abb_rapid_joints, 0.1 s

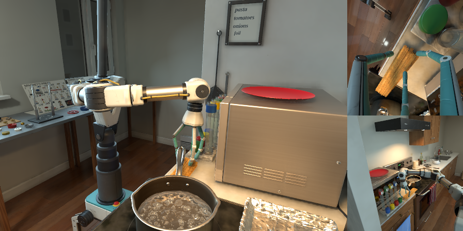R joints 106 36 -95 67 -87 100 -152, 653 -229 955, -5 -10 -99, 100 4 -5, 74, tips 0 -44 200, 37 22 200, -38 22 200. Torso joints 278. Base. Camera 949 -994 1384, -41 86 -29, 90 44 2
MoveAbsJ [105.6,36.3,-94.5,66.6,-86.9,99.8,-152.4], vmax, fine, tool0;
g_MoveTo 74.4;
Set_thumb [0.0,-43.7,199.6];
Set_index [37.5,21.5,200.0];
Set_middle [-38.0,22.0,199.8];
Set_torso [277.9];
Set_base [0.0,0.0,0.0];

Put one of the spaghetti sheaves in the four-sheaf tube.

MoveAbsJ [105.5,37.0,-94.6,66.6,-87.2,99.5,-153.1], vmax, fine, tool0;
g_MoveTo 74.2;
Set_thumb [0.0,-43.5,199.6];
Set_index [37.9,21.3,200.2];
Set_middle [-38.6,22.6,199.2];
Set_base [0.0,-0.1,0.0];
